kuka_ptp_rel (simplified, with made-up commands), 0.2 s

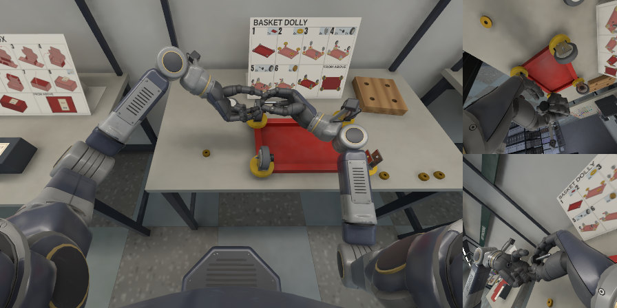R joints 55 21 -50 95 98 -56 16, 515 -96 223, 0 100 -1, 100 0 9, 18, tips 15 29 124, 24 63 125, 6 63 125, -10 43 56, -22 42 51. L joints 24 62 -59 80 95 -77 138, 515 -69 224, 1 -100 0, 12 0 99, 40, tips 15 -19 125, 24 -75 125, 6 -75 125, -10 -40 66, -21 -39 60. Torso joints 551. Base. Head 0 57. Camera 103 0 598, 54 0 -84, 0 -100 0

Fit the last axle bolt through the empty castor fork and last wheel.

R: GRIP(3.6)
L: PTP_REL {A1 -0.88, A2 0.08, A3 -0.07, A4 -0.10, A5 -0.54, A6 0.77, A7 0.85}
L: GRIP(40.6)
